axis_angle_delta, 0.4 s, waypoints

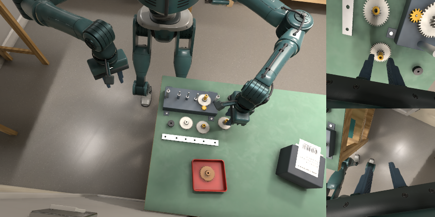R 460 -172 162, 1 0 -100, 48 -88 1, 37. L 536 267 56, 1 0 -100, -100 8 -1, 29. Base. Camera 820 -14 735, -42 3 -91, -3 100 5

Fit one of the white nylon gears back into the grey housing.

right position: 0.0 0.0 0.0
left position: 0.1 0.0 -3.4; gripper: 0.9
base: 0.0 0.0 0.0
